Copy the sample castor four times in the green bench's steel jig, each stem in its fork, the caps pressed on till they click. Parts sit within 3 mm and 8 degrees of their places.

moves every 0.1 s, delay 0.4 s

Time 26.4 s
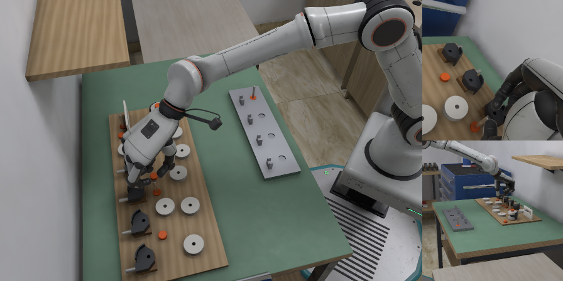C550 R462689376493600494424490435008t524545655i525588656m509562605r486557594l470555585e586594406

R501511500
R501510500
R501508500
R501504500
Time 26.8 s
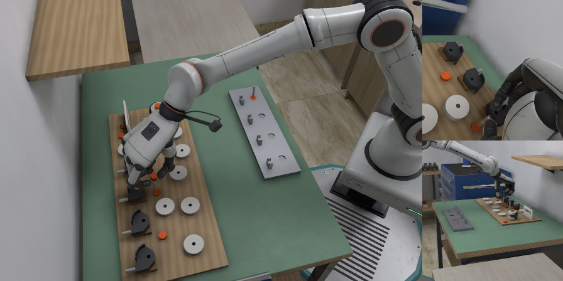C550 R462691375493600494424490435008t524545655i525588656m509562605r486557594l470555585e585594406

hold
hold
hold
hold
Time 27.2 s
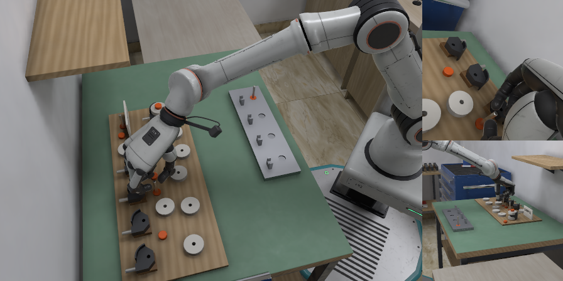C550 R462695375493600494424490435008t524545655i525588656m509562605r486557594l470555585e584595406

hold
R501498499
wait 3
R502499501t500505500i500496500
Ri500495500
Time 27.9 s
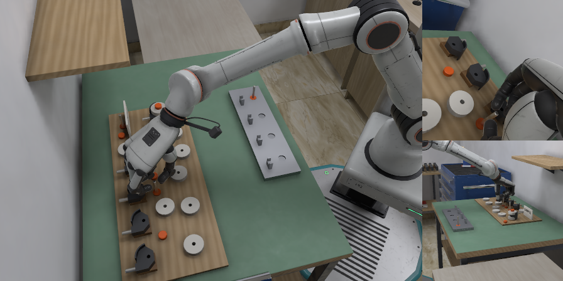C550 R462695375493600494424490435008t524545655i525588656m509562605r486557594l470555585e584595406

Rt500504500i500495500
Rt500503500i500495500
hold
Rt500503500
Rt500501499i501497499
Rt500501500i501498500
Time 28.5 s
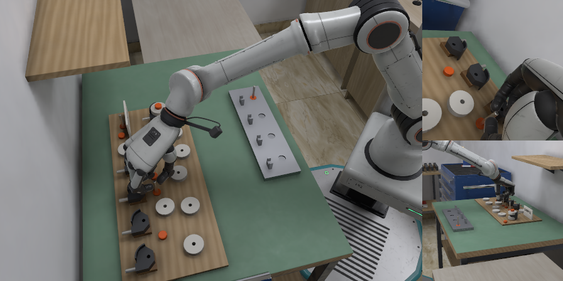C550 R462695375492600494424490435001t524550655i525584657m509561605r486557594l470555585e584595406

Rt500501499i501498499
R501497500t500504498i500496498m500500497r500501497l500501497
R501491500t501506497i500493496m500500495r500500496l501500496
R502482500t501504498i500495498r500500496l501501496
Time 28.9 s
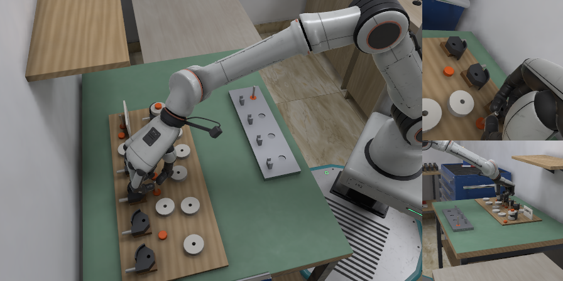C550 R462695375493600494424490435000t524553655i526581657m509561605r486557594l470555585e584595406

R505473501m500500495r500500496l501501496
R510466503500499500500i501497499m500500496r500500496l501501496
R521465507500498500500t500503499m500500496r500501496l500501497
R534470511500498500500i500498499m500500496r500501496l500501497
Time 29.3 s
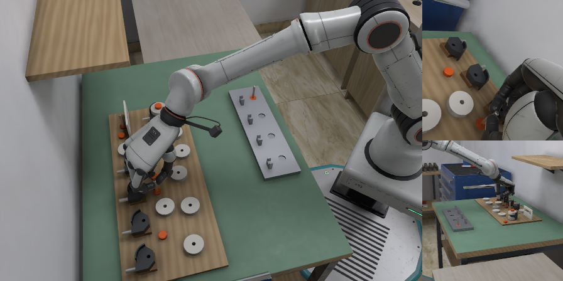C550 R462694375493600494424490436000t524554654i526578656m509562602r486557591l470556582e584595406

R543481513500497499500m500500496r499501496l500501497
R548491515500497499500t501502499i500499499m500501497r499502498l500501498
R551498516500496499500t500501500m500501500r499502500l500500501
R551499515500496498500m500500502r500501502
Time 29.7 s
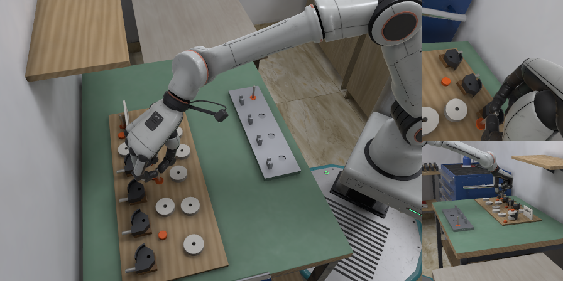C550 R467681377492599494425490435000t524554654i527578656m509562597r486557586l470557577e592590406

R551500516500496498500m500500503l501499502
R551500516500496498500i500498499
R550500515500496498500t501502499
R550500515501496498500m500500499
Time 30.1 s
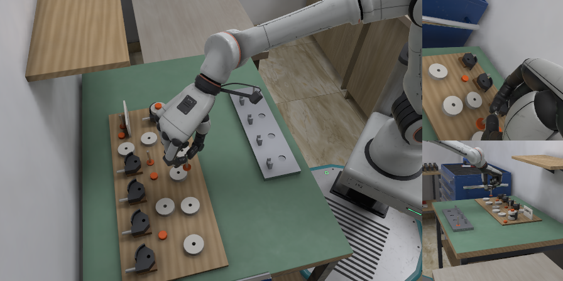C550 R487676382491599493428489432000t524554654i526579656m509563593r486559583l469558575e610581408

R551500516501496498500
R551500516500496497500i500497499r500500499l500500499
R550501515500496497500t500503499
R550502515501496498500m500501499r500501498l500501499
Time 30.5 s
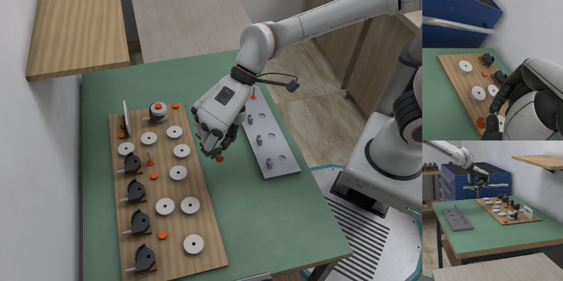C550 R508676389491599492432488428000t524553654i526579656m509562595r486559584l470557577e627577408

R547507515501496498500
R543513513500497497500t500502499r499500500l501500500
R533521510500497497500i500498499m500500501
R524526507t500501500m500499502r500499502l501499502
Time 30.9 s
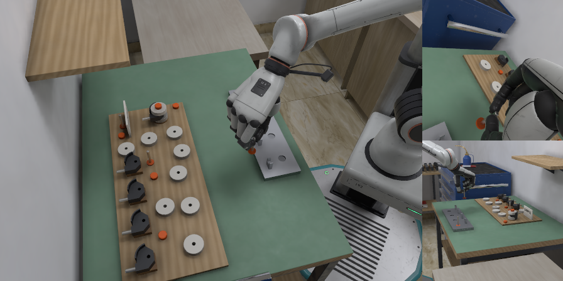C550 R530676395491599492435488425000t524553654i526579656m509562594r486559584l469557576e645576404

R513524504i500499500m500499503r500499502
R505519502501499498500m500500503r500500503l501499502
R501511501m500500503r500500502l500500502
Rm500500503r500500502l500500502
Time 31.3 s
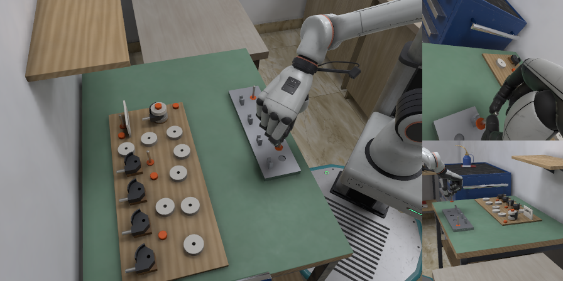C550 R549681400491599492439488422000t524554654i526579656m509563593r485559583l469558576e656578399

Rt500501499m500500503r500499502l501500502
Rm500500503r500499503l501499502
Ri500499500m500500503l501499502
Rr500500502
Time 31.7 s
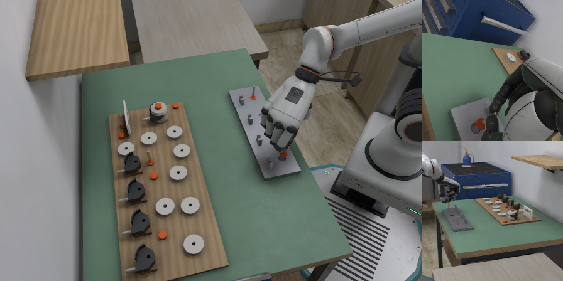C550 R552689402493599492440490421000t524553655i526579657m509562597r486559586l470557578e653577400

R499500499i500499499l500500501
hold
R499501500t501500500m500500501r500500501
Rt500501500i500498499
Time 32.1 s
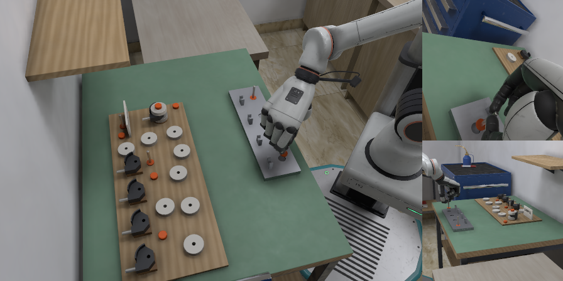C550 R552689402494599492440490421000t524553654i526579657m509562601r486558590l470556581e653577400

R500500500t501502500i501497499m500500498r500500498l501500498
Rt500503499m500500496r500500496l501501497
R501501500m500500496r500500496l501501497
R501505501t500502499i500498499m500501497r500501497l500501498
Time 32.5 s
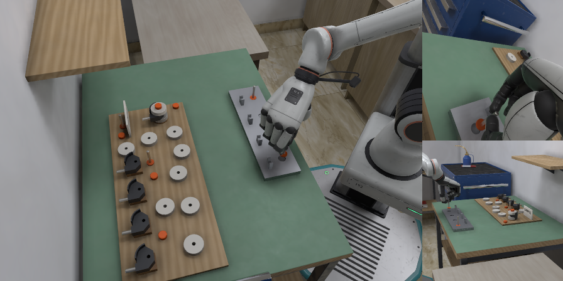C550 R552689401494600492440490421000t524553654i526579657m509562602r486558591l470556582e653577400

R501508501i500499499m500501499r500501499
R501509500t501501500m500500501r500500501l500500501
R500508499t500501500i500499500m499500503r500500502
R498507499r500500502l501499502
